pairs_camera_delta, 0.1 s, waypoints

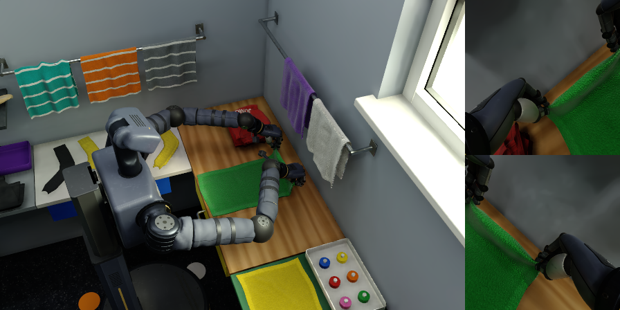R 265 107 1997, 18 61 78, 85 -49 19, 0, tips 16 38 124, 22 51 126, 4 49 126, -12 47 122, -28 49 109. L 198 -37 2132, 20 65 73, -96 26 2, 0, tips 15 -39 125, 22 -53 126, 3 -48 125, -12 -47 122, -28 -49 109. Base. Camera 2397, -1 -69 -73

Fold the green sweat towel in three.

R: position x=-36 y=-6 z=-27 rotation rx=+4.4 ry=+5.1 rz=-5.8 thumb thumb_x=+4 thumb_y=+39 thumb_z=-22 index index_x=-3 index_y=-22 index_z=-11 middle middle_x=+1 middle_y=-14 middle_z=-8 ring ring_x=+0 ring_y=+1 ring_z=+0 little little_x=+0 little_y=+1 little_z=+0 | L: position x=-37 y=-7 z=-26 rotation rx=+1.2 ry=+7.3 rz=-5.4 thumb thumb_x=+5 thumb_y=-42 thumb_z=-25 index index_x=-3 index_y=+24 index_z=-13 middle middle_x=+2 middle_y=+11 middle_z=-7 ring ring_x=+0 ring_y=-1 ring_z=+0 little little_x=+0 little_y=-1 little_z=+0 | base forward=+0 left=+0 turn_left=+0.0
